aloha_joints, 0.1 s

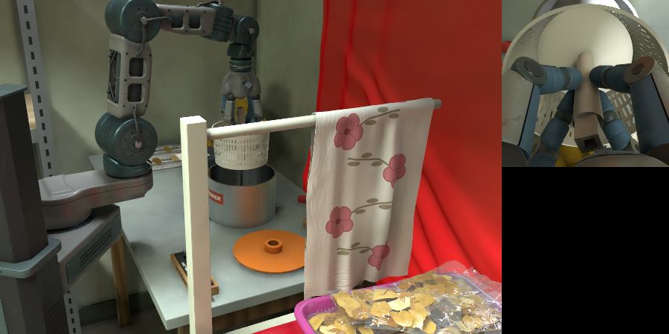R joints 46 -7 1 105 1 74 -111, 425 -328 1000, 0 0 -100, 33 94 0, 16, tips 0 -17 156, 19 0 157, 0 18 157, -16 0 156. Torso joints 530. Base. Camera -846 -667 1421, 90 22 -37, 24 -97 1
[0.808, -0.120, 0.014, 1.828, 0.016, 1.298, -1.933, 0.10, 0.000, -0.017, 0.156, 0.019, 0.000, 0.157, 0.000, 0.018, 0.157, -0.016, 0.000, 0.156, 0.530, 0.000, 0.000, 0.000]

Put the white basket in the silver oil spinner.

[0.808, -0.120, 0.031, 1.891, 0.012, 1.219, -1.921, 0.01, 0.000, 0.001, 0.146, -0.012, 0.000, 0.137, -0.002, -0.011, 0.138, 0.010, 0.000, 0.140, 0.530, 0.000, 0.000, 0.000]
